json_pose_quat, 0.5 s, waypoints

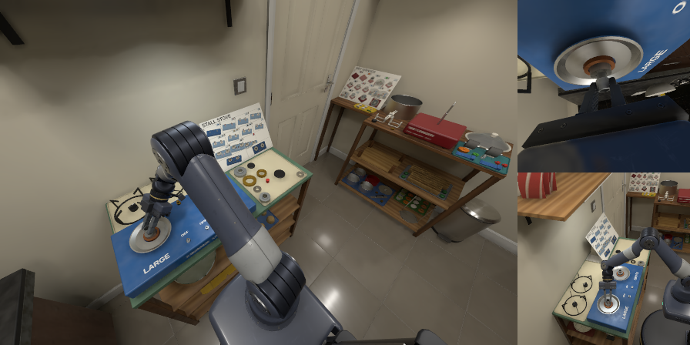R 513 220 117, -21 68 -71, -95 -30 0, 22. Base. Camera 4 102 729, 54 -46 -71, -64 -76 0
{"arm": {"position": [0.513, 0.220, 0.117], "rotation": [0.228, -0.746, 0.545, 0.308], "gripper": 0.022}, "base": [0.000, 0.000, 0.000]}

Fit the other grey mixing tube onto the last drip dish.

{"arm": {"position": [0.513, 0.220, 0.105], "rotation": [0.227, -0.747, 0.545, 0.306], "gripper": 0.011}}
